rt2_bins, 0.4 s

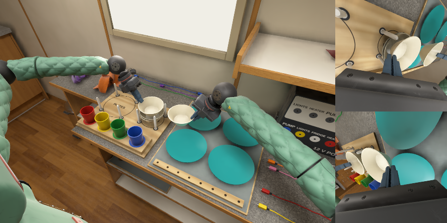R 725 -123 134, 0 52 -85, 0 -85 -52, 3. L 724 176 120, 0 -52 -85, 0 -85 52, 2. Base. Camera 137 -334 765, 62 37 -69, 49 -87 -3

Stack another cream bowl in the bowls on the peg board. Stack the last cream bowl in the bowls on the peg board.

0 128 128 128 128 128 128 255 127 128 124 125 129 128 255 128 128 128
